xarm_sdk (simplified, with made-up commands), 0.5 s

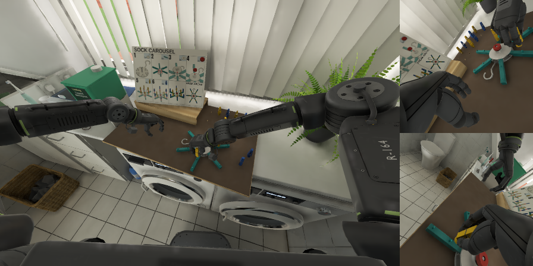R 447 29 79, 0 0 -100, 40 92 0, 7, tips 13 29 104, 19 48 105, 5 48 105, -9 36 47, -19 35 42. L 525 221 124, 0 0 -100, -71 70 0, 36, tips 12 -15 104, 20 -63 105, 6 -64 105, -8 -34 55, -18 -33 50. Base. Head 2 49. Camera 132 5 584, 65 2 -76, 4 -100 0
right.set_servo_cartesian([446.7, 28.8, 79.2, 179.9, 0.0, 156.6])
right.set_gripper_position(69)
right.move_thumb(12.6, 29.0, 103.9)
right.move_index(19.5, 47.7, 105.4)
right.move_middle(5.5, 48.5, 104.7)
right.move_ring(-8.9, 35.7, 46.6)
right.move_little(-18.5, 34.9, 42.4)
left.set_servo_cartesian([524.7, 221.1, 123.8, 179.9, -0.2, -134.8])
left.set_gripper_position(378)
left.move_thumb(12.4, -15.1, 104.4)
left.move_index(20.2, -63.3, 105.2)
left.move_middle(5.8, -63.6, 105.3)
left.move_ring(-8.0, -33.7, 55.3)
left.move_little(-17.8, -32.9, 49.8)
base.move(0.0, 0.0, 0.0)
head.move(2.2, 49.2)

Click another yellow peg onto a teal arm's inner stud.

right.set_servo_cartesian([443.0, 33.1, 69.0, 179.4, -0.4, 157.9])
right.set_gripper_position(0)
right.move_thumb(14.2, 43.9, 98.4)
right.move_index(18.4, 39.2, 102.2)
right.move_middle(4.8, 41.2, 101.5)
right.move_ring(-8.6, 35.4, 46.7)
right.move_little(-18.1, 34.9, 42.4)
left.set_servo_cartesian([524.7, 220.7, 123.9, 179.9, -0.2, -134.8])
left.set_gripper_position(372)
left.move_thumb(12.5, -15.2, 104.4)
left.move_middle(5.8, -63.3, 105.2)
left.move_ring(-8.0, -33.7, 55.0)
left.move_little(-17.5, -33.3, 48.9)
base.move(0.1, 0.2, 0.0)
